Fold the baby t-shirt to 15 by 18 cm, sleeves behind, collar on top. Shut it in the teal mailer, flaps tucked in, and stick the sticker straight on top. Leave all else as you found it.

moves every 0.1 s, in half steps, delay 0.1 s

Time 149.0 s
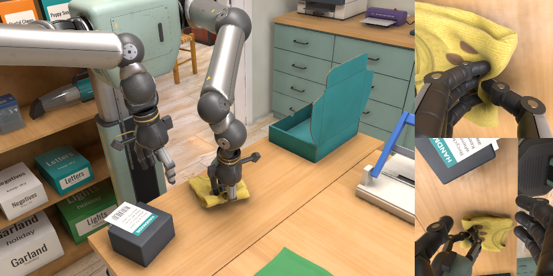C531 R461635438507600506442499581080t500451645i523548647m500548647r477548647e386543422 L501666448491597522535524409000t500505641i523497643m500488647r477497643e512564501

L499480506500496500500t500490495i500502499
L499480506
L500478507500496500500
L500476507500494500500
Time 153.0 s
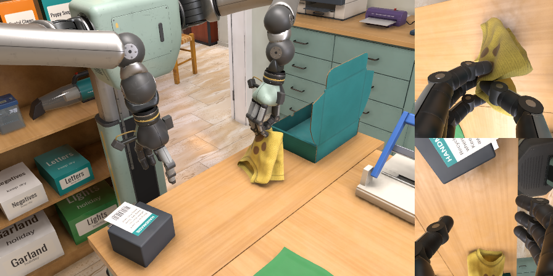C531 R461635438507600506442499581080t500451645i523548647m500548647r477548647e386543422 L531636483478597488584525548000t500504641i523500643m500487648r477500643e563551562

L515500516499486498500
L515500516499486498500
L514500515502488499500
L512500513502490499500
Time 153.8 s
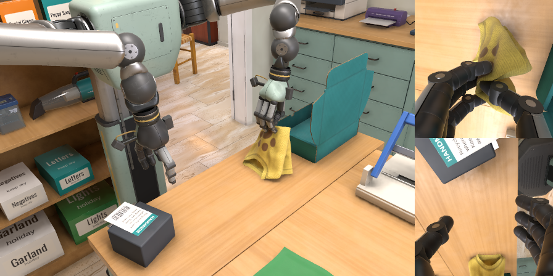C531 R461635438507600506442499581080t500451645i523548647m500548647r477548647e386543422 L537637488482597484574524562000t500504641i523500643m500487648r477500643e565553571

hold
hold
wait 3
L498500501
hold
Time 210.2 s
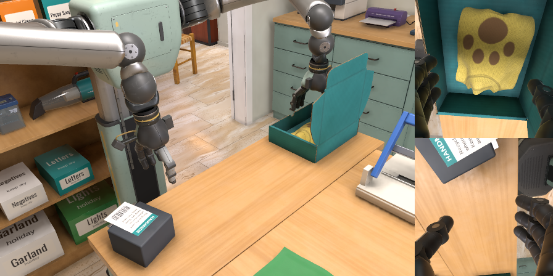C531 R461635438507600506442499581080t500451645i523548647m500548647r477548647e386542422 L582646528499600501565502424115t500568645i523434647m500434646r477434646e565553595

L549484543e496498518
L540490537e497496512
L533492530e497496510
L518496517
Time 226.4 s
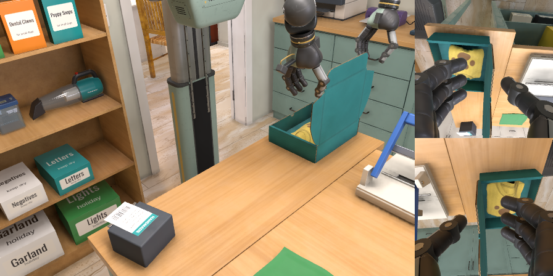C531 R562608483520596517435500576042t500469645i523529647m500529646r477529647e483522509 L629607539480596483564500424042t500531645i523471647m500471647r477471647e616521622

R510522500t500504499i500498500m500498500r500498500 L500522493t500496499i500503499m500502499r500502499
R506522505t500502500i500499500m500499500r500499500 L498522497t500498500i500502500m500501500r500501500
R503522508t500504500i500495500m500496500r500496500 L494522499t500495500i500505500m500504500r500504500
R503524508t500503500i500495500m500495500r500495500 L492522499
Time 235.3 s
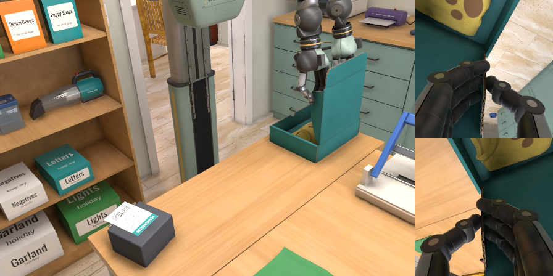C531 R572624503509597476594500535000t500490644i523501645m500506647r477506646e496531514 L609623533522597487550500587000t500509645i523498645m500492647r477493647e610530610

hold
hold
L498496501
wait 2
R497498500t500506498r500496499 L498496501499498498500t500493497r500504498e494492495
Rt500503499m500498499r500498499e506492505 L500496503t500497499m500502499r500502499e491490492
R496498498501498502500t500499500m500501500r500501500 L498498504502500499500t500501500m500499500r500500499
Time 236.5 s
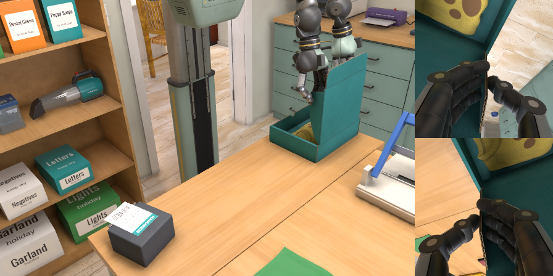C531 R572624502510597476592500538002t500488644i523501645m500507647r477507646e496529514 L609622534522597486552500585002t500512646i523498645m500492647r477491646e610528610

R493498500500486500500i500503500m500502500r500502500 L502498506500514500500i500498500r500498500
R493498500500486500500t500495500i500507501m500506500r500507500 L500498507500514500500t500503499i500494500m500495500r500495500
R493498500500486500500t500498500i500505501m500504500r500504500 L500498507500514500500t500500499i500495501m500498500r500498500
R494498499500486500500t500495500i500509501m500506500r500505500 L502498506500514500500t500503499i500493501m500496500r500496500
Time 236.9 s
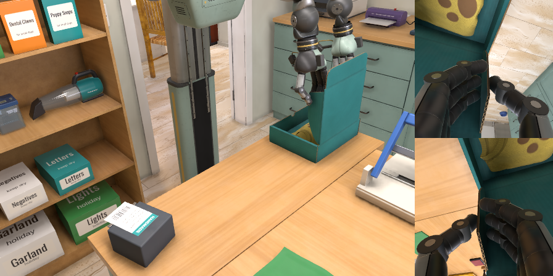C531 R571624502512597477588500547009t500484645i523505645m500510647r477511646e493529512 L610622534521597484560500580008t500515645i523494645m500489647r477489646e612528613

R494498499500486500500 L502498506500514500500i500495501m500498500r500498500
R494498499500488500500t500493500i500509501m500506500r500505501 L500498507500514500500t500505499i500492501m500495500r500495500
R493498498500488500500t500490499i500510501m500508500r500508500 L500498507500512500500t500508499i500490501m500493500r500493500
R493498498500488500500t500486499i500512501m500510500r500510500 L502498506500510500500t500511499i500489501m500490500r500490500
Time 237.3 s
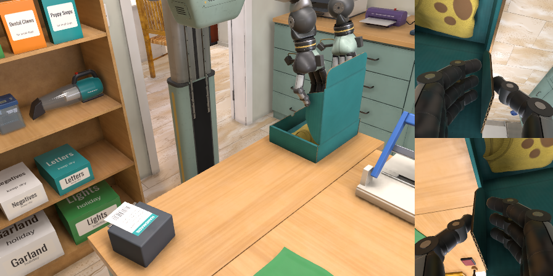C531 R570624501514597479582500557023t500476645i523516646m500517647r477517647e490528511 L611622536519597482569500572020t500521645i523484646m500484647r477484646e614527616

R493500500500490500500t500486499i500510500m500509500r500509500 L501498504500510500500t500513499i500490500m500490500r500490500
R494500502500492500500 L501498504500508500500t500510499i500493500
R496498501t500497500 L501498504500504500500t500507499
Rt500503501m500501500 Lt500500501m500499500
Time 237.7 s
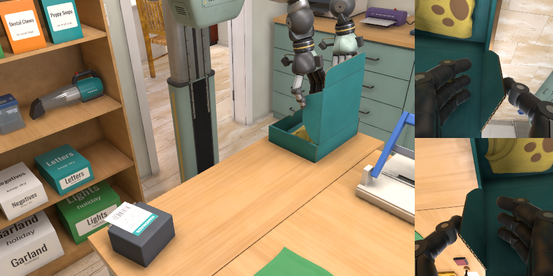C531 R569624501515597480579500562044t500464644i523525647m500526647r477525647e488528510 L611622536518597481573500568040t500532644i523475646m500475647r477475646e615527617

R498498501t500505501 Lt500496501
Rt500505501 Lt500495501
Rt500505500 Lt500495500
Lt500495500
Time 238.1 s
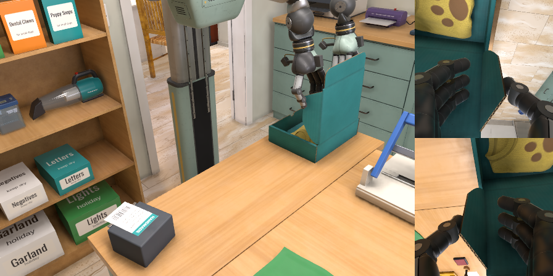C531 R569624501515597480579500562041t500467645i523526647m500526647r477526647e488528510 L611622536518597481573500568039t500531645i523474647m500474647r477474646e615527617

Rt500504500
hold
R500498503 Lt500497500
Lt500498500
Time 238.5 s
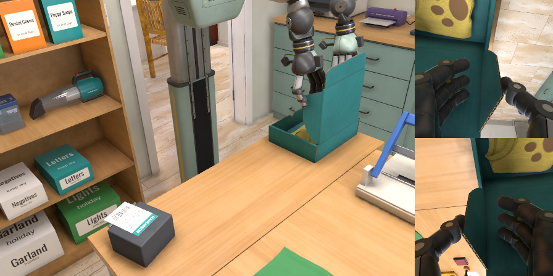C531 R569624501515597480579500562038t500470645i523526647m500526647r477526647e488528510 L611622536518597481573500568036t500528645i523474647m500474647r477474646e615527617

hold
hold
R498500504498500497500i500497500m500497500r500497500 L495500504497500500500t500499500i500503500m500503500r500503500
R498500507496502495500t500504499i500498500m500498500r500498500 L491502504t500496500i500502500m500502500r500501500
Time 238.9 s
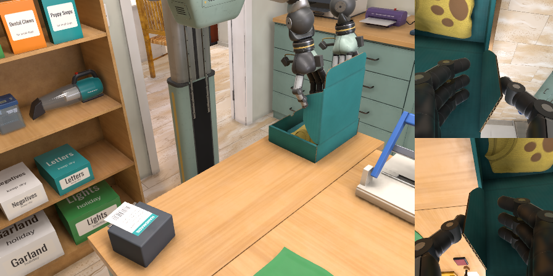C531 R569624501516597480579500562038t500471645i523526647m500526647r477526647e488528510 L611622536518596481573500568035t500527645i523474647m500474647r477474646e615527617

R498500507498504497500t500508498i500497499m500497499r500497499 L492502503499498498500t500493498i500503499m500503499r500503499
R498498504499504498500t500507498 L496500501499496498500
R500498503500504500500t500507498i500498499m500497499r500497499 L496498501500494500500t500493498i500502499m500502499r500502499
R500498503500504500500t500503499i500499500m500499500r500499500 L496498501500494500500t500497499i500501500m500501500
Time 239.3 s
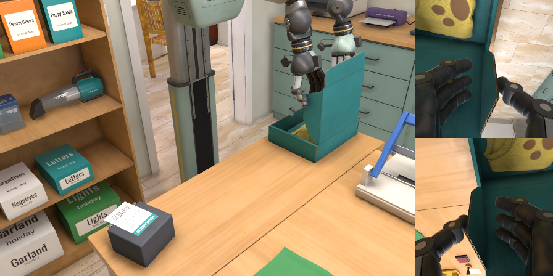C531 R569624501517596478580500560030t500475644i523523646m500523646r477523646e488528510 L611623536519596480572500570028t500523644i523477646m500477646r477477646e615528617

R501498504500504500500t500504499m500499500r500499500 Lt500496499i500501500m500501500r500501500
R501496504500504500500t500502500i500501500m500501500r500501500 L498498501500496500500t500499499i500499500m500500501r500500501
R501496504500506500500t500504499i500499500m500499500r500499500 L497498500500494500500t500497499i500501500m500501500r500501500
Rt500501500i500501500m500501500r500501500 L496498501t500499500i500499500m500499500r500499500
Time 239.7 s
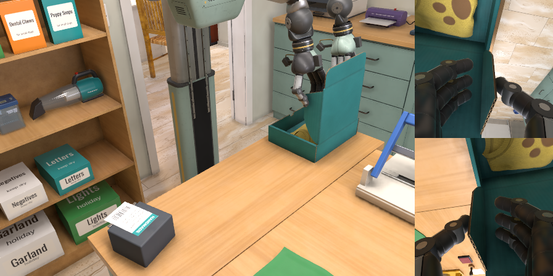C531 R569624502516596477582499557028t500477644i523523646m500522646r477522646e489528510 L610623536520596481569500572026t500521643i523478646m500478646r477477646e614528617

R500498503500504500500t500503499i500499500m500499500r500499500 L496498501500496500500t500497500i500501500m500501500r500501500
R500498503500504500500t500503499 L496498501498494501500t500497499
R501498504500504500500t500506499i500497500m500496500r500497500 Lt500494499i500503500m500504500r500503500
R501498504500504500500i500497500r500497500 L497498500499496498500i500503500r500504500
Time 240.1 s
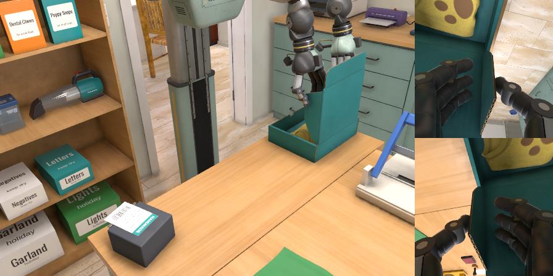C531 R569624502515596477584500554027t500477644i523522646m500521646r477521646e490529511 L610623536520596481566501575024t500520643i523478646m500478646r477478646e614528616

Rt500506499i500497500r500497500 Lt500495499i500503500m500503499
Rt500506499i500497500m500497500r500497500 Lt500495499i500503500m500503499r500503500
Ri500497500r500497500 Lt500495499i500503500r500503500
Rt500505499i500497500m500497500r500497500 Li500503500m500502500
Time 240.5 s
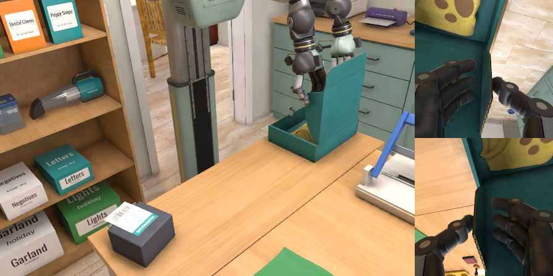C531 R570624502515596477585500553018t500481643i523518646m500518646r477518646e490529511 L610623535521596481565500576017t500517643i523482646m500482645r477482646e614528615

Rt500505499i500497500m500497500r500497500 Lt500496499m500502500r500502500
Rt500505499i500497500r500497500 Lt500496499i500502500m500503500r500502500
Rt500505499m500497500 Lt500496499i500502500
Rt500505498i500497499m500497499r500497499 Lt500496499i500502500m500502500r500502500
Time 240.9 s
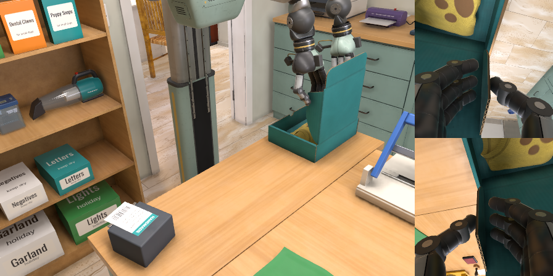C531 R570624502515596477585500553013t500484643i523515646m500515646r477514646e490529511 L610623535521596481565500576012t500515643i523485646m500485645r477484646e614528615

Rt500505498 Lt500496499m500502500r500502499
Rt500505499i500498500 Lt500496499i500502499
Rm500499500r500499500 Lt500496499i500502500r500502500
Rm500499500r500499500 Lt500496499m500501500
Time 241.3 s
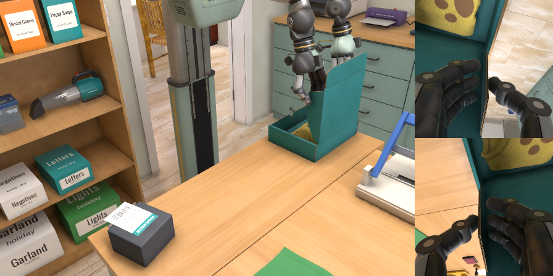C531 R570624502515596477585500553008t500487643i523513645m500512645r477512645e490529511 L610623535521596481565500576008t500513643i523487645m500487645r477486645e614528615

Rt500504499i500499500m500498500r500498500 Lm500501500r500501500
Ri500498500 Lt500496499i500501500m500502500r500501500
Rt500504499r500498500 Li500502500r500501500
Rt500504499i500498500m500499500 Lt500496499r500502500
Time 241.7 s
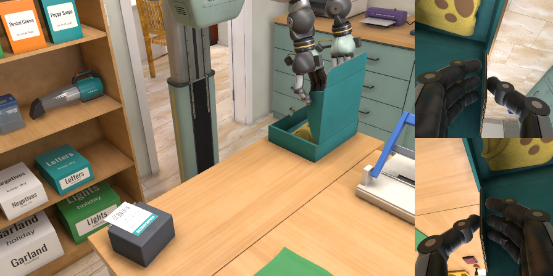C531 R570624502515596477585500553005t500488643i523511645m500511645r477510645e490529511 L610623535521596481565500576005t500511643i523488645m500488645r477488645e614528615

Rt500504499m500498500 Lt500496499m500501500
Rt500504499r500499500 Lt500496499i500501500m500501500
Rt500504499i500499500r500498500 Lt500496499i500501500m500502500r500501500
Rt500504499i500498500m500499500 Lt500496499i500501500r500501500
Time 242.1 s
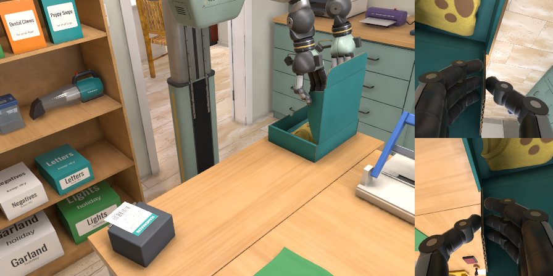C531 R570624502515596477585500553002t500489643i523510645m500509645r477509645e490529511 L610623535521596481565500576002t500510643i523490645m500490645r477489645e614528615

Rt500504499m500499500 Lt500496499i500502500r500502500
Rt500505499m500498500r500498500 Lm500501500
Rt500505498i500499500 Lt500496499m500502500
Ri500498500 Li500501500r500502500
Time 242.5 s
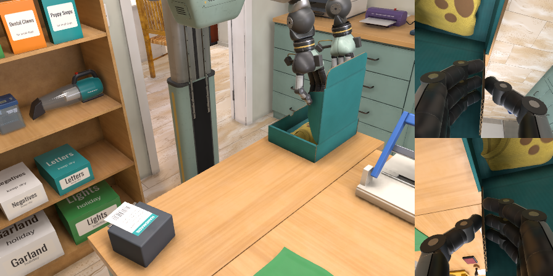C531 R570624502515596477585500553000t500490644i523508645m500508645r477508645e490529511 L610623535521596481565500576001t500509643i523491645m500491645r477491646e614528615

Rt500505498m500497500r500498500 Lt500495498i500501499
Li500502499m500503499r500502499
Rm500497499r500497499 Lr500502499
Rt500506498i500499500 Li500501500
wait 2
Rm500497499
R497498502499502498500r500497499 L497498502
R495498506 L495498506
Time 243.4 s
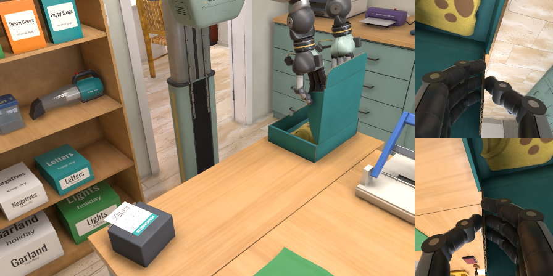C531 R570624502515596477585500553000t500491644i523506645m500508646r477507646e490529511 L610623535521596481565500576000t500509643i523493645m500491646r477491646e614528615

R491500512495502496500m500496499 L491498512498498497500
R488502514491502494500i500499500 L489502516492498493500e504494509
R485506516488502491500e489498496 L486504518488500491500e507500510
R483508518487500490500 L484506519487500490500e508504511
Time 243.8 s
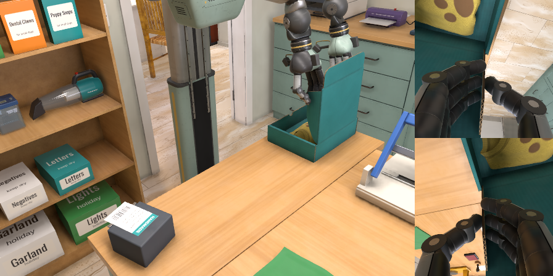C531 R568624503517595473585499552000t500491644i523505645m500508646r477507646e489529510 L609623537523595479565501576000t500509643i523493645m500491646r477491646e614527617

R483510520486500488500r500496499 L483508520486500488500
R483512520486500488500 L482510519486500488500
R483514520485500486500 L482512519485500486500
R483516518485502486500 L483514520483500488500
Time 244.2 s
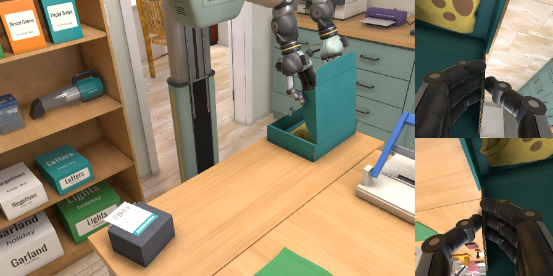C531 R565626508527589462585497552000t500491644i523505645m500507646r477507646e485529508 L605626541533589468565503576000t500509643i523493645m500491646r477491646e617529620

R483518518485502486500 L484516519483500488500
R483520518483500488500 L484516519485500486500
R483522518483500488500 L483518518485500486500
R485524516483500488500 L485520516485500486500
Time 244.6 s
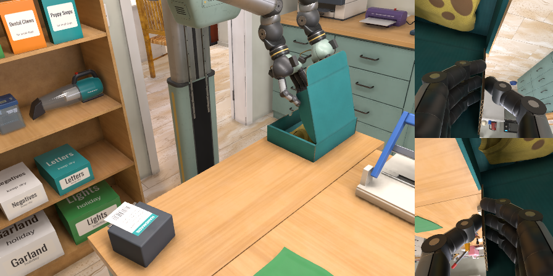C531 R562629511535581453585494552000t500491644i523505645m500507646r477507646e485532508 L602628545540582459566505575000t500508643i523493645m500491646r477491646e617531620

R486524515486500488500 L488518517486500488500
R486524515486500488500e528524507 L486520515485500486500
R487524512483502488500 L488520514485498486500
R488526511483502488500 L488520514486498488500
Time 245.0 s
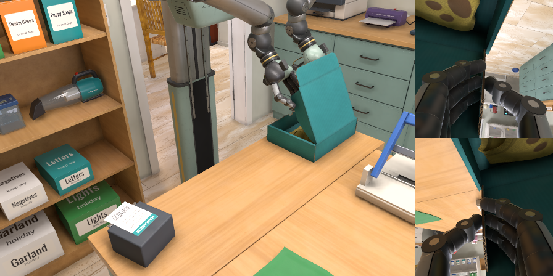C531 R559633514542572445584492553000t500491644i523505645m500507646r477507646e489536509 L599632548548572450567507574000t500508643i523493645m500491646r477491646e616536616

R488524511486500488500 L490520513486500488500
R490522510487500490500 L491518512486500488500
R490522510488500491500 L490516510487500490500e476532468
R492518509488502491500e545530527 L492514509488500491500r500503499e471524464
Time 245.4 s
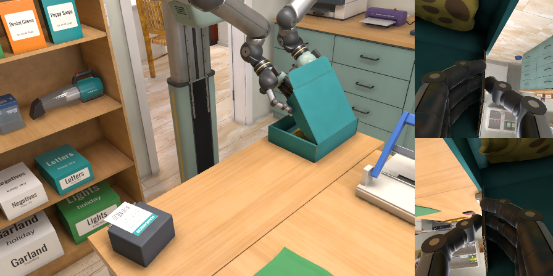C531 R557638517548561437583490554000t500491644i523505645m500507646r477507646e496544512 L598637550554562443567509573000t500508643i523493645m500491646r477490646e612544610

R493514508490502493500e553516531 L492510506491500492500e468522464
Re530506520 L494504505e477512480
R498504504 Le492502493
R498502501
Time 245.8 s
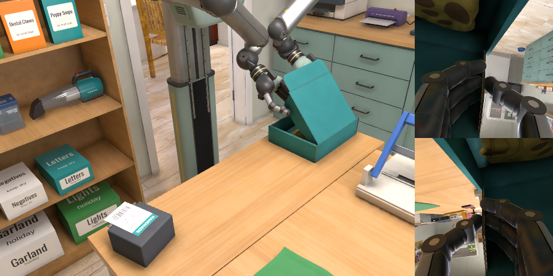C531 R556640518551555434583489555000t500491644i523505645m500508646r477507646e504548517 L596639551557555439568510573000t500508643i523493645m500491646r477491646e606548603

hold
R498502501500500500500
hold
R498500501
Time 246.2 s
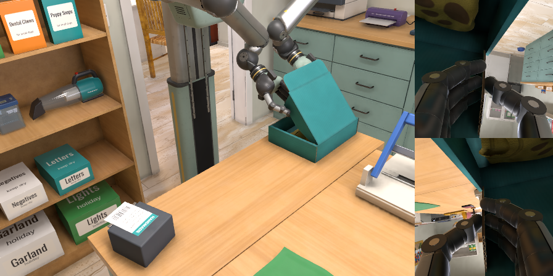C531 R556640518552554434583489555000t500491644i523505645m500508646r477507646e504548517 L596639551557555439568510573000t500508643i523493645m500491646r477491646e606548603

hold
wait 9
R497504502498496501500 L500500503497504500500
R496504501497492500500 L500502503494508499500
R494506502498492497500m500495498r500496498 L496502505492508499500
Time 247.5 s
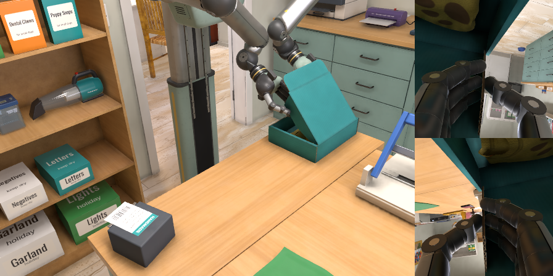C531 R556640518552554434582489556000t500491644i523505645m500508646r477507646e503548517 L597640551556555438569510572000t500508643i523493645m500491646r477491646e607547604

R494508505497492492500e490490493 L493504508490508500500e508492507
R494512505496492491500e495498496 L493508508489508498500e501488502
R492514506494494489500e506506501 L493510508489508496500
R493516508492496489500e497530500 L490512507488506494500m500503499
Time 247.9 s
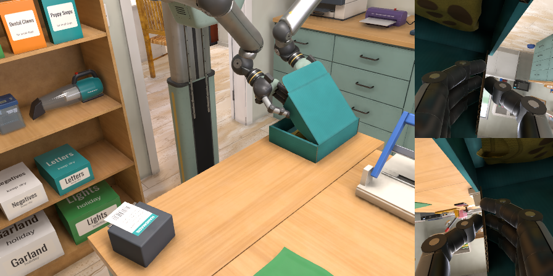C531 R556642518559549436577487562000t500491644i523505645m500507646r477507646e500548515 L596641552553549431573515566000t500508643i523493645m500491646r477491646e609547606

R494518509490498490500e488550497 L490514507488502491500
R493520508491500492500e488556501 L492516509488500491500
R496518508490500493500e494550505 L493516508490500493500
R496516508490500493500 L492514506490500493500e495546506
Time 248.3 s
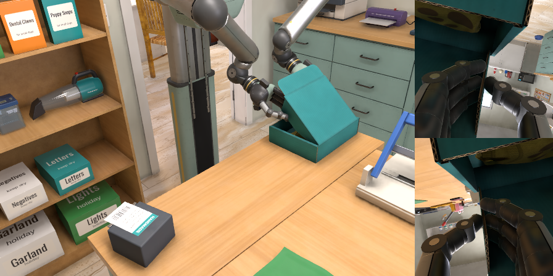C531 R554645519564541435575485564000t500491644i523505645m500507646r477507646e496558513 L595644553554540426576516564000t500508643i523493645m500491646r477491646e610557609

R495518506490500493500 L492514506491500492500
R494516505490500493500 L492512506492500493500
R495512504492500493500 L494508505491500494500
R498510504495500496500 L495508504494500495500
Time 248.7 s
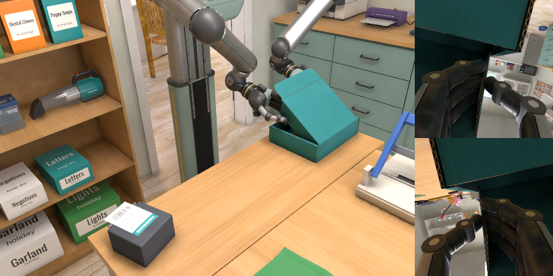C531 R554648520566532432574485565000t500491644i523505645m500507646r477507646e494567514 L595648554556532424576515563000t500508643i523493645m500491646r477491646e610566611

R498508504496500498500 L497506502
L497502502499500498500
R498502501499500498500
hold
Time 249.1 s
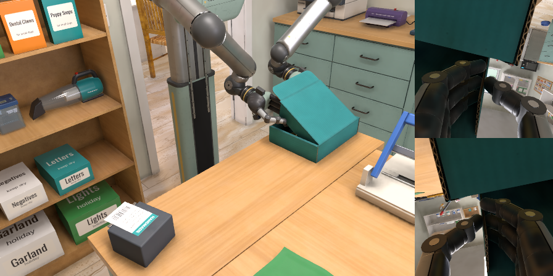C531 R553650520567528431574486566000t500491644i523505645m500507646r477507646e495570515 L594649554557528423577515562000t500508643i523493645m500491646r477491646e609569612

hold
hold
R498498501t500502499m500497499r500498499
Rt500499500m500499500r500499500
Ri500501500m500501500r500501500
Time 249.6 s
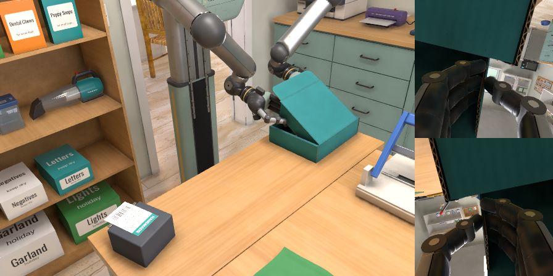C531 R553650520567528431574486566000t500490644i523505645m500508646r477507646e495570515 L594649554557528423577515562000t500508643i523493645m500491646r477491646e609569612

hold
R497500500
Lt500496499
R496498501t500497500i500504500m500504500r500503500
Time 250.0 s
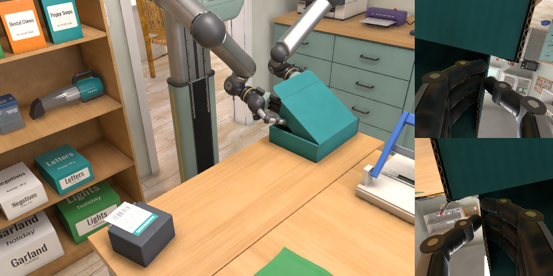C531 R553650520567528431574486566002t500489644i523506645m500508646r477509646e495570515 L594649554557528423577515562000t500508643i523493645m500491646r477491646e609569612

Rt500499500i500502500m500502500r500502500
R497498500t500495499i500506500m500505500r500505499 L498498501t500495498m500504498
Rt500491500i500510501m500508500r500508500
R498498501t500487500i500512501m500510500r500509500
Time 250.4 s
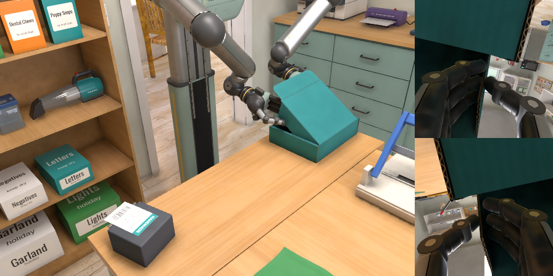C531 R553650520567528431574485566009t500485644i523510645m500512646r477512646e495569515 L594649554557528423577515562000t500508643i523493645m500491646r477491646e609569612

R496500501t500491501r500507501
Rt500497501
R498498501
Ri500501500
Rt500501500r500501500
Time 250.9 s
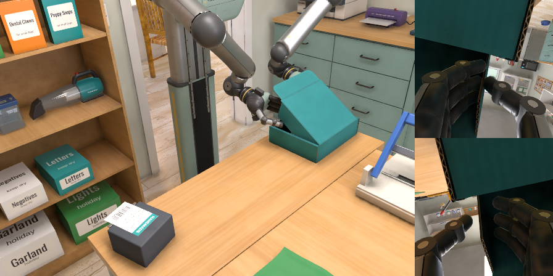C531 R553650520567528431574486566027t500477645i523520646m500521646r477520646e495569515 L594649554557528423577515562000t500508643i523493645m500491646r477491646e609569612

R498498504
R496498511
R492498519
R483494528500498500500
R478490534
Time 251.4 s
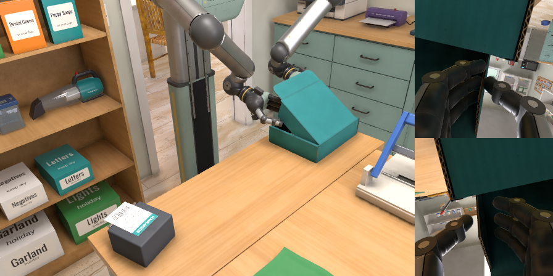C531 R552650522567528431574486566026t500477645i523521646m500521646r477521646e493571515 L594649554557528423577515562000t500508643i523493645m500491646r477491646e609569612

R466486531500500500500
R455480523i500501500
R446484505502500499500
R444490485t500499500m500501500r500501500
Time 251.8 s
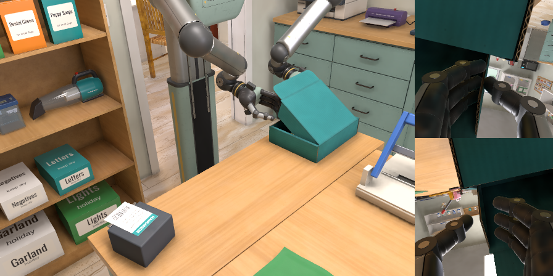C531 R545647528567528431574486566026t500477645i523521646m500521646r477521646e484575512 L594649554557528423577515562000t500508643i523493645m500491646r477491646e609569612

R450488470500500500500
R457484462498500501500i500501500r500501500
R472476456495504504500
R487470452492506506500m500501500r500501500
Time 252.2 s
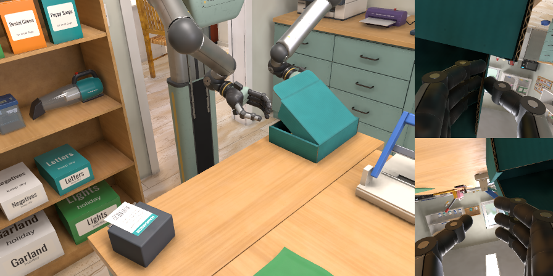C531 R534644522567529432574485566028t500476645i523522646m500522646r477522647e478569508 L594649554557528423577515562000t500508643i523493645m500491646r477491646e609569612

R495472449491508514500
R499476448488506524500
R501480454488504531500
R501482462491504534500i500501500
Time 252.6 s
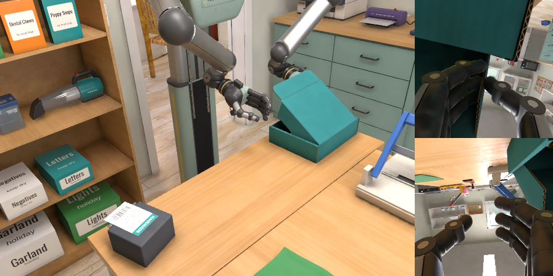C531 R532639510561531427577499563029t500476645i523522646m500522646r477523647e473562505 L594649554557528423577515562000t500508643i523493645m500491646r477491646e609569612

R502484469494500535500
R502486473496498535500e498456494
R503486478496496535500e505448496
R505486484498494534500t500499500m500501500r500501500e513448498
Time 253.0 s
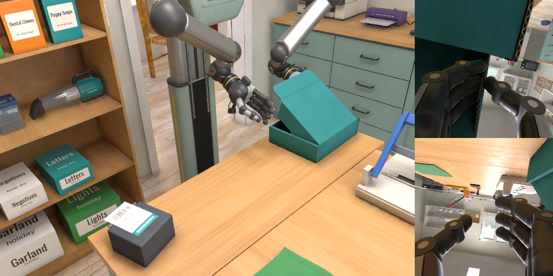C531 R533636501550543425573525563029t500476645i523523646m500523646r477523647e468552502 L594649554557528423577515562000t500508643i523493645m500491646r477491646e609569611

R507486490500490533500e527434502 Le496498495
R507486492502488533500e526422505
R506486495502486533500e512426506
R507482500504484532500e493444500
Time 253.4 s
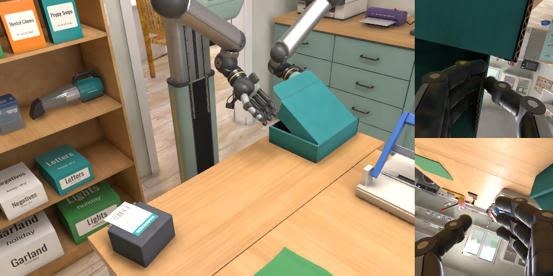C531 R534634498544555429559542569030t500475645i523523646m500523646r477523647e472538503 L594649554557528423577515562000t500508643i523493645m500491646r477491646e609570612

R507484502506484531500e477464500
R506484505507482530500i500501500e470478497
R506482508506478528500e465486496
R508480511506476525500e462492496
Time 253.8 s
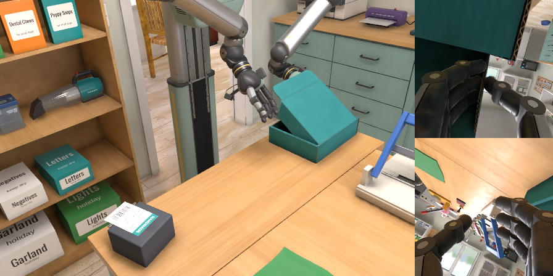C531 R535631498539566435541551576031t500475645i523523646m500523646r477523647e468533503 L594649554557528423577515562000t500508643i523493645m500491646r477490646e609569612

R508478514508476524500e462498496
R506478518507476522500t500499500m500501500r500501500e468500497
R507478520507472522500
R506478521508472521500
